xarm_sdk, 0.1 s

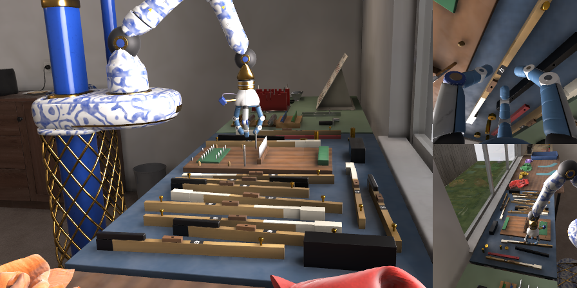R 466 66 821, 0 -1 -100, -3 100 -1, 41, tips 0 -31 147, 23 13 147, -23 13 147. Base. Camera 715 -1439 1137, -23 95 -23, 97 22 -5
arm.set_servo_cartesian([465.7, 65.5, 820.6, -179.6, 0.0, -178.5])
arm.set_gripper_position(244)
arm.move_thumb(0.0, -31.4, 146.8)
arm.move_index(23.4, 13.4, 147.0)
arm.move_middle(-23.4, 13.4, 147.0)
base.move(0.0, 0.0, 0.0)

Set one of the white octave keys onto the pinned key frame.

arm.set_servo_cartesian([465.7, 65.6, 820.3, -179.6, 0.0, -178.5])
arm.set_gripper_position(118)
arm.move_thumb(0.0, -20.4, 142.8)
arm.move_index(7.4, 4.4, 140.0)
arm.move_middle(-6.4, 4.4, 140.0)
base.move(-0.2, -0.1, 0.0)
